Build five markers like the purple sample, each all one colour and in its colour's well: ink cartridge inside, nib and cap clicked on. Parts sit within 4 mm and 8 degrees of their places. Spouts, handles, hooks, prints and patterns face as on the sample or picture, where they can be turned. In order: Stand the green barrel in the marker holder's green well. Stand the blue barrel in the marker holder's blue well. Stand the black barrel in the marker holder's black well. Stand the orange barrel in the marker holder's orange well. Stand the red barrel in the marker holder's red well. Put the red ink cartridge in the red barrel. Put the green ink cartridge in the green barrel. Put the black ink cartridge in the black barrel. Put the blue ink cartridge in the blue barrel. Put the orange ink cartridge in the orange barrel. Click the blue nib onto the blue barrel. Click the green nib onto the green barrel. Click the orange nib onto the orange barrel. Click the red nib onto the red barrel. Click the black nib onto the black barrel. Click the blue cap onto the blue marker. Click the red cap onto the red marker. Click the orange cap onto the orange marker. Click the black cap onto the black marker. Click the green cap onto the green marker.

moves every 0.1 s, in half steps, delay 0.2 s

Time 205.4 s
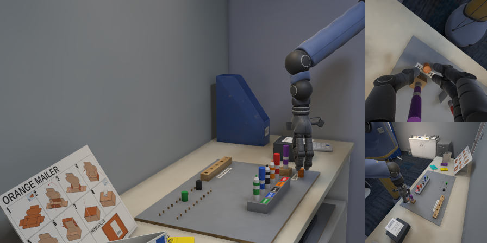C514 R607641652501600494506494400028t500474677i515525678m485525678e687503708

R502510498t500505500i500495500m500495500
R502502498i500496500
Rt500504500i500495500m500495500
Rt500505500i500495500m500495500
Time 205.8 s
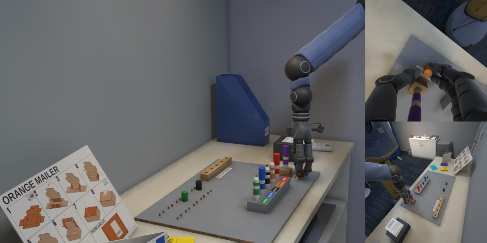C514 R608645652501600494506494400020t500478676i515521678m485521678e685504708

Ri500495500m500495500
Rt500504500i500495500m500495500
Rt500499500i500500499m500495500
Rm500498500
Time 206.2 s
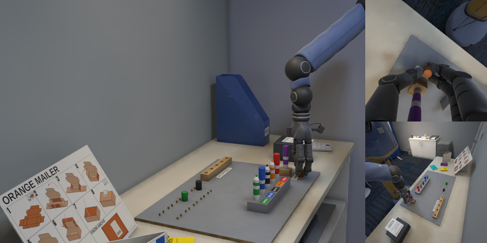C514 R608645653501600494506494400011t500482677i515516679m485515678e685504708

Rt500508497i500494498m500496498
Rt500515494i500489496m500492496
Rt500511496i500492498m500495497
R502482496t500510496i500491497m500494497
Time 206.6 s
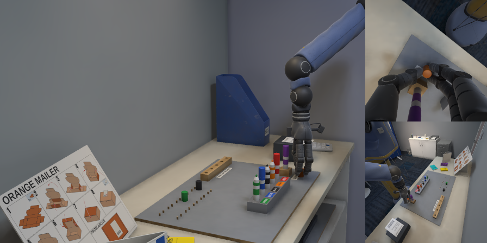C514 R608645653501600494506494400009t500482676i515515678m485514678e685504708

R502464496t500512495i500489496m500492497
R502438498
R500418496
R495410490500494500500t500513495i500488496m500491497
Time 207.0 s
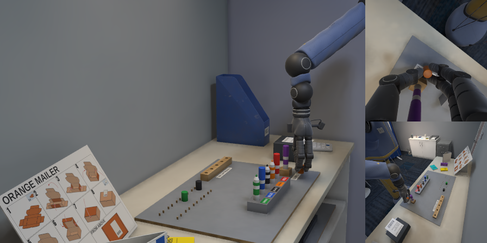C514 R608640652500600494506494400008t500484676i515515678m485513677e687504708

R483408477500484500500t500515494i500486495m500490496
R460410454502464500500t500517492i500485494m500488495
R442416431502446500500t500518492i500484493
R426438416502434498500e373460483
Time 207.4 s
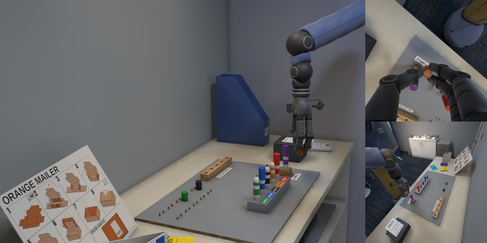C514 R605621649500600494515494401007t500484676i515515678m485513677e692501708

R423462408502426498500e361462477
R421480406500424500500e360472465
R427494410498426500500e370480459
R440504427498440502500e396490461
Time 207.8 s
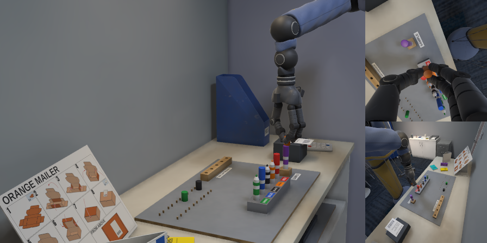C514 R588610632503600496562495421006t500484676i515515678m485513677e666493705

R457512444500456502500e427498472
R476520467500474502500e455508482
R491522485498490502500e482512491
R500516496498498502500e502510500
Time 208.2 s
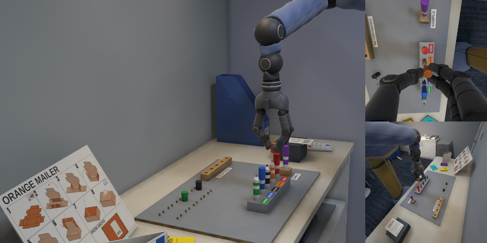C514 R575613618504600497589495454006t500484676i515515678m485513677e638490696

R502504498e506508502
Re506504502
hold
hold
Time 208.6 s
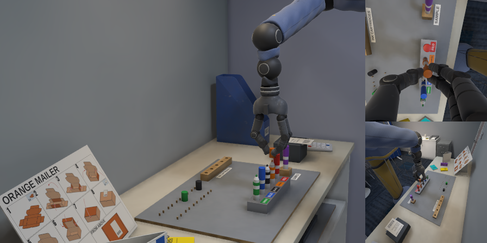C514 R575615617504600496589495455006t500484676i515515678m485513677e637491696

R502502504502500498500t500520491i500481492m500486495
R504510508502500496500t500522490i500480491m500485494
R502516506500500496500i500479491
R502520500m500485493
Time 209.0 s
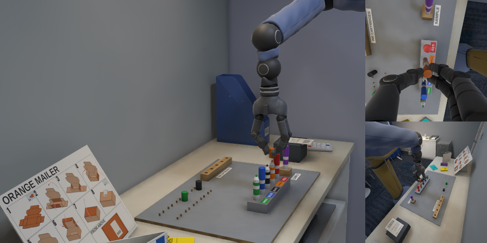C514 R575616618505600497589494455006t500484676i515515678m485512677e637491695

R502522498i500479490
R502524498
R502522498
R502522496
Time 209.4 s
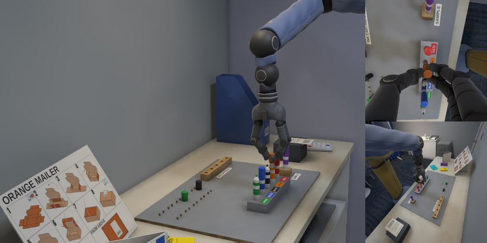C514 R575621619506600497589493455006t500485676i515514678m485512677e636493695

R502520496
R502518498
R504520498t500522489i500482493m500484493
R504522498
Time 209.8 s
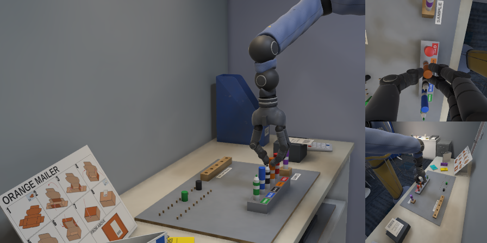C514 R575625618506600497589493455005t500485676i515514677m485512677e635496695

hold
hold
R504510500
R504498498
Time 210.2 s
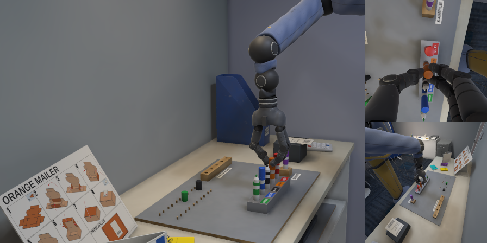C514 R575625618506600497589493455005t500485675i515515677m485512676e634496695

R504486496
R504478496e506484502
R504476496t500520491i500482493m500486494e508488502
R504482496t500515494i500486495m500490496e508496502
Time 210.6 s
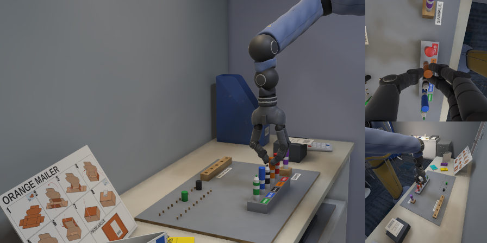C514 R575623619506600497589493455005t500485675i515515678m485512677e635494695

Rt500516493i500485495m500489496
Rt500516493i500486495
hold
hold
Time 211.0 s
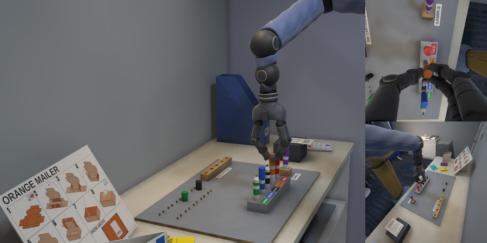C514 R575621619506600497589493455006t500484676i515515678m485512677e636493695

hold
R502506496
R502514496t500512495i500489496m500492497
R500512498t500504499i500496499m500497499
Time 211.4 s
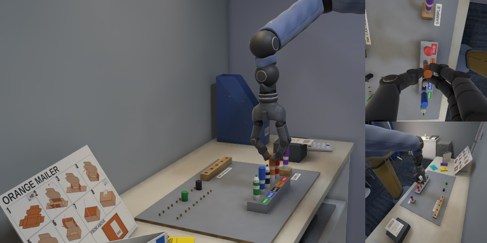C514 R575621619506600497589493455006t500484676i515515678m485512677e636494695

R500504498t500499500i500501500m500501500
Rt500498500i500502500m500502500
Rt500497500i500503500m500503500
Rt500496500i500504500m500504500
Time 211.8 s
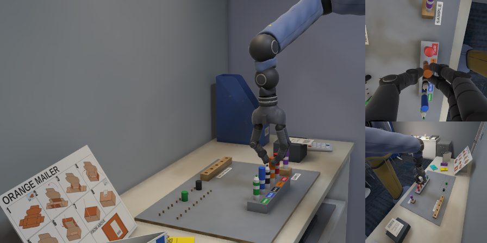C514 R575624619506600497589493455009t500483676i515516678m485514678e635495695

Rt500491500i500510500m500512500
Rt500493500i500511499m500513500
Rt500495500i500510499m500513500
Ri500503500m500504500
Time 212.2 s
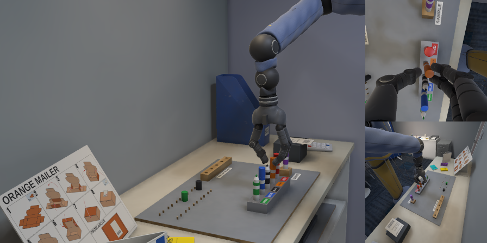C514 R575624619506600497589493455022t500476676i515522678m485521678e635495695

R502492498i500499500m500499500
R502478498
R496460498i500501500m500501500
R484444499502506500500t500504499i500498500m500499500
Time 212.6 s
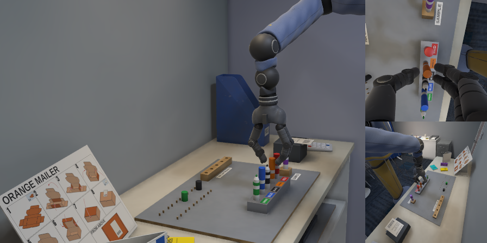C514 R575622619506600497589493455031t500473676i515527678m485527678e636494695

R466438502502512500500t500501500i500499500e494470496
R438444505500520500500t500502500i500498500m500498500e477470485
R411460507500528500500t500498501m500500501
R395482509502532500500t500502500i500498500m500499500
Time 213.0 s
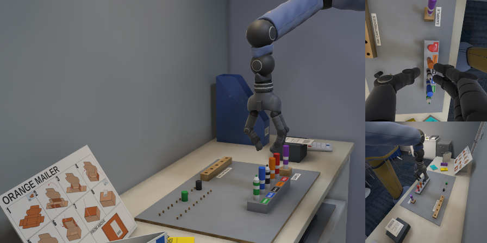C514 R567610620506600497585494447028t500475676i515526678m485526678e634488694

R387502512502534500500t500499500i500499500m500499500
R387524512500536502500t500499500e436514461
R389546512502536502500
R391564510502536504500
